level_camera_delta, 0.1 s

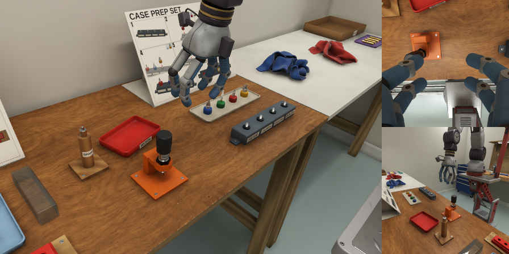R 32 286 546, -13 99 5, 75 7 66, 55, tips 18 -36 147, 18 35 147, -18 35 147, -18 -36 147. Camera 500, 4 57 82, 100 -8 0

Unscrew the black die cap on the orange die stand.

R475511468497497493501t500500500i500501500m500501500r500499500
